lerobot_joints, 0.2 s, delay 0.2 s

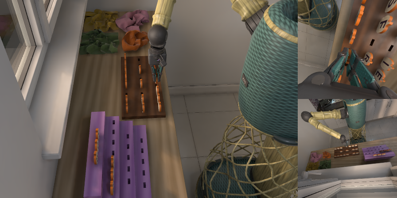R joints 137 49 25 135 -85 -52 159, 517 -266 83, 0 0 -100, 100 -2 0, 7. Torso joints 664. Camera 669 877 1026, -7 -72 -69, -100 9 1
{"j1.pos": 136.7, "j2.pos": 48.8, "j3.pos": 25.1, "j4.pos": 134.9, "j5.pos": -85.4, "j6.pos": -52.4, "j7.pos": 158.7, "grip.pos": 7, "t1.pos": 663.9}

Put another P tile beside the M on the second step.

{"j1.pos": 136.2, "j2.pos": 42.6, "j3.pos": 32.4, "j4.pos": 132.1, "j5.pos": -77.1, "j6.pos": -53.8, "j7.pos": 159.5, "grip.pos": 0, "t1.pos": 664.0}
